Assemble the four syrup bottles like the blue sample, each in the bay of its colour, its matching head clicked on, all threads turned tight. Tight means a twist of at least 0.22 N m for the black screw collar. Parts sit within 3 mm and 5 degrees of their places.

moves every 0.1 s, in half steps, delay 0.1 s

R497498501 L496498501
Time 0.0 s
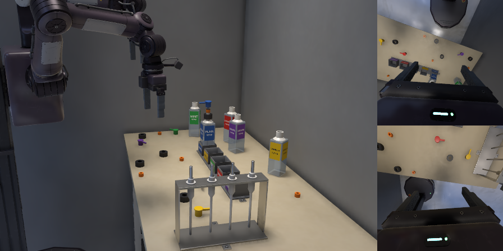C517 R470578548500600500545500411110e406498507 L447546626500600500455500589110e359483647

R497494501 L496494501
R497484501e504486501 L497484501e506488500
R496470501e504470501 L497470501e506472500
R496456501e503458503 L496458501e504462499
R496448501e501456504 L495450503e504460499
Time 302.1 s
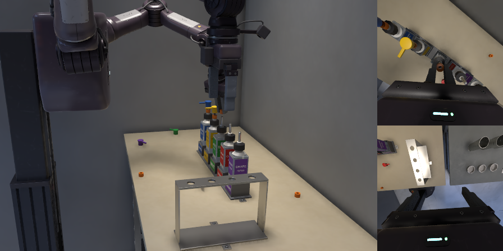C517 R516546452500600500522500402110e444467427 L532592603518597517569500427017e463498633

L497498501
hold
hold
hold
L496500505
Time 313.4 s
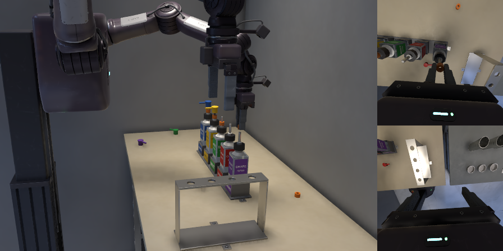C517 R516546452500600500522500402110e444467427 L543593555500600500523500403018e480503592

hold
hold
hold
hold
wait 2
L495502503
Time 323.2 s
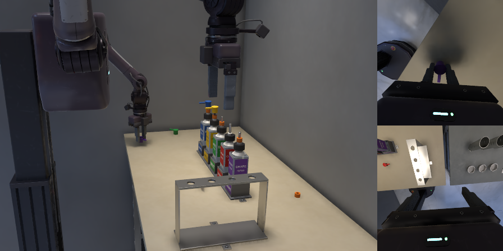C517 R516546452500600500522500402110e444467427 L441646680500600499570500571027e390524661

L534420454500526500500
L547432439500532500500
L555444434502536501500
L558452430499538502500
L559456427499538502500
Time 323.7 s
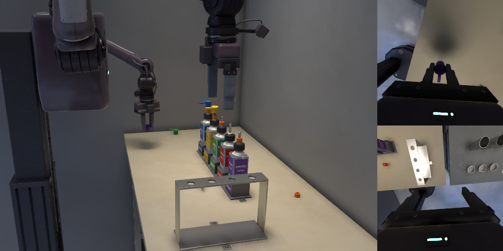C517 R516546452500600500522500402110e445467427 L454628665500600500588500547027e389523661

L557460426500538500500
L555462425500538500500
L558462424498538499500
L560464425498536499500
L559466427500536500500
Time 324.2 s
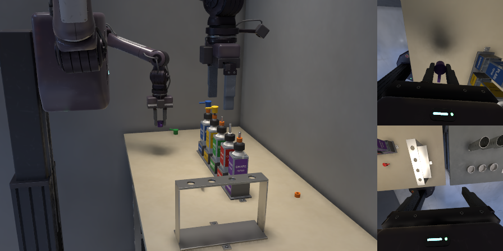C517 R516546452500600500522500402110e444467427 L470618644500600499599500512027e404522663

L559468427500536500500
L560468425500538500500
L560468425500538500500
Re503500503 L560468425498536499500e592476481
L560468425498536499500e595456472
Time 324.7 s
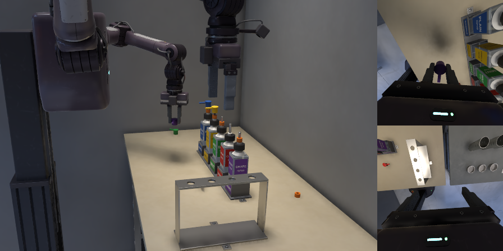C517 R516546452500600500522500402110e444467427 L487609623499600499597500477027e427519660

L560468425500538500500e599444460
L560470425500538500500e593440452
L559470427501536498500e584454447
L559470427501536498500
L559472427498536499500
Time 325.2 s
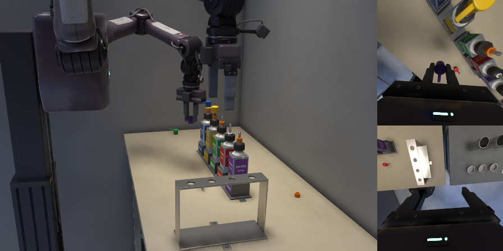C517 R516546452500600500522500402110e444467427 L506600600499600500581500441027e451506647

L560472425498538499500e571466428
L559472427500538500500e565460422
L561470427501538498500e559472420
L559474427498536499500
L560474425498536499500
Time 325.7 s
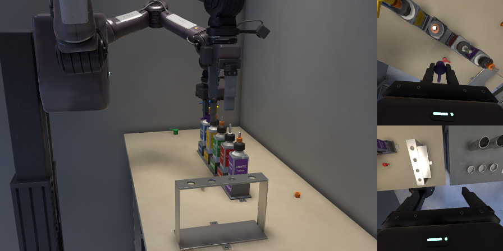C517 R516546452500600500522500402110e444467427 L523593579499600500555500416027e467499627

L559476427500538500500
L559478427501538498500
L559482427499536497500
L556490430499528497500
L552500437501520498500
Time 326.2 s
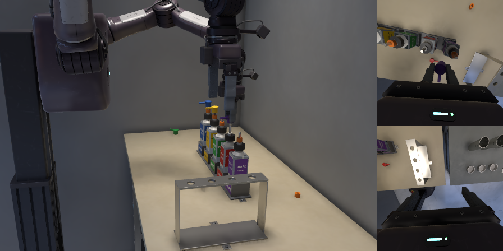C517 R516546452500600500522500402110e444467427 L540589559499600500526500403027e478499601

L534512460500512500500
L514518482
L501512498
hold
hold
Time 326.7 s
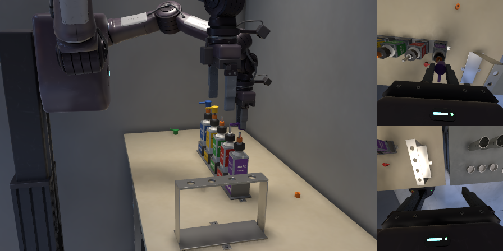C517 R516546452500600500522500402110e444467427 L543592555499600500523500403027e480502591

L497498501
hold
hold
hold
hold
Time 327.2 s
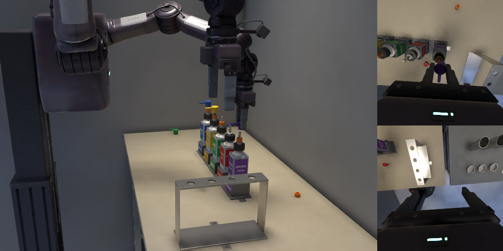C517 R516546451500600500522500402110e444467427 L543592554499600500523500403027e480502591

L494498504
L492500506
L492500506
hold
hold
